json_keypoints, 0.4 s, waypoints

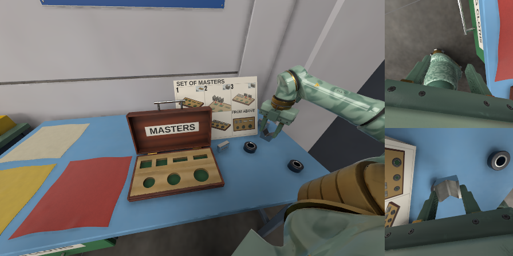R 320 -558 916, -1 -1 -100, -100 -4 1, 44. L 405 289 909, 1 -1 -100, 51 -86 1, 70. Base. Head -38 38. Camera 191 -54 1258, 62 -48 -62, -62 -79 0
{"right": {"points": [321.1, -556.6, 1035.7, 352.2, -556.3, 915.5, 288.6, -558.8, 915.9]}, "left": {"points": [403.7, 290.4, 1028.6, 428.0, 250.9, 909.2, 382.2, 327.8, 908.0]}, "base": [0.0, 0.0, 0.000], "head": [-0.663, 0.664]}

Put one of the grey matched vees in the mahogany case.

{"right": {"points": [354.1, -410.9, 1036.0, 379.3, -401.9, 916.0, 328.9, -419.8, 916.1]}, "left": {"points": [403.7, 290.7, 1028.5, 428.1, 251.2, 909.2, 382.2, 328.1, 907.9]}, "base": [0.0, 0.0, -0.001]}
